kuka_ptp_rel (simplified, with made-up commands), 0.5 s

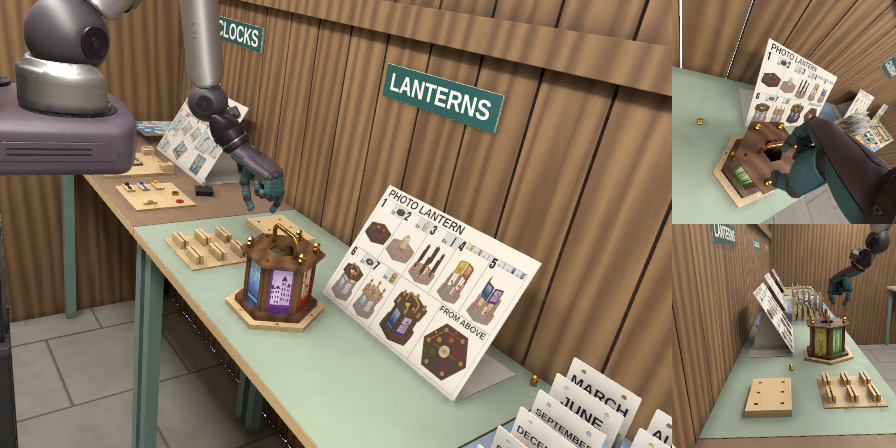R joints -35 47 -15 131 52 -30 7, 426 45 226, 5 -3 -100, 84 -54 6, 17, tips 15 24 124, 15 69 125, 6 43 73, -10 41 63, -22 39 58. Torso joints 977. Base. Camera -32 -948 646, 51 78 -37, 86 -48 16

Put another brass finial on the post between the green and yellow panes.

PTP_REL {A1 4.86, A2 13.08, A3 3.83, A4 -18.13, A5 -12.58, A6 1.70, A7 -2.37}
GRIP(17.3)
SET_middle({middle_x 0.3, middle_y 0.3, middle_z 0.9})
SET_ring({ring_x 0.0, ring_y 0.0, ring_z 2.4})
